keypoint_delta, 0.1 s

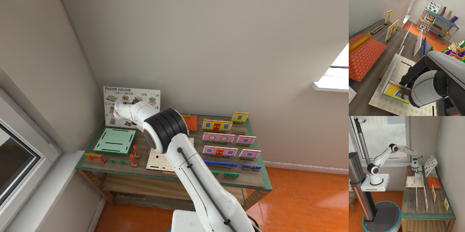R -105 744 590, 6 98 17, 98 -2 -19, 0, tips 21 54 177, 34 75 179, 9 77 178, -14 61 80, -31 59 72. Base. Camera 1615, 0 70 72, 100 0 0

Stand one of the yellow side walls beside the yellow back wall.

R500505500505500499496501501t503520493i497488495m499492496r500500500l501500501 B500500500
